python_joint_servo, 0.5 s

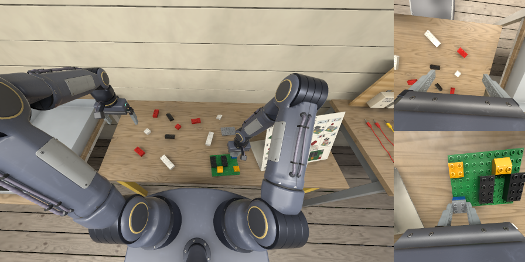R joints -2 56 -12 111 -41 16 30, 413 -211 42, 0 0 -100, -9 100 0, 31. L joints 1 18 -14 98 -17 60 -6, 436 344 307, 0 0 -100, 0 100 0, 110. Torso joints 574. Base. Camera 43 2 835, 55 1 -83, 2 -100 0
right.servo_j([-0.027, 0.976, -0.205, 1.931, -0.723, 0.275, 0.520])
right.gripper.move(0.031)
left.servo_j([0.018, 0.318, -0.252, 1.711, -0.302, 1.052, -0.113])
left.gripper.move(0.110)
torso.move(0.574)
base.move(0.000, 0.000, 0.000)

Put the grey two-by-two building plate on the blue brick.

right.servo_j([-0.023, 1.018, -0.215, 1.911, -0.726, 0.252, 0.524])
right.gripper.move(0.000)
left.servo_j([0.018, 0.321, -0.251, 1.706, -0.301, 1.055, -0.112])
